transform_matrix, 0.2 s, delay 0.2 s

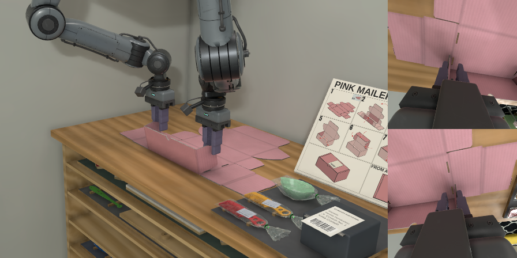R 311 -40 73, 4 0 -100, 1 -100 0, 24. L 311 204 73, 3 0 -100, 0 -100 0, 24. Base. Camera -646 -1022 603, 63 70 -33, 75 -66 4
right matrix: 0.999 0.008 0.035 0.311 0.008 -1.000 0.001 -0.040 0.035 -0.001 -0.999 0.073; gripper: 0.024
left matrix: 0.999 0.000 0.035 0.311 0.000 -1.000 -0.003 0.204 0.035 0.003 -0.999 0.073; gripper: 0.024
base: 0.000 0.000 0.000

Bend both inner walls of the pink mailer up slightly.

right matrix: 0.999 -0.011 0.036 0.313 -0.012 -1.000 0.014 -0.052 0.036 -0.015 -0.999 0.111; gripper: 0.033
left matrix: 0.999 0.016 0.032 0.314 0.017 -1.000 -0.010 0.216 0.032 0.010 -0.999 0.111; gripper: 0.034
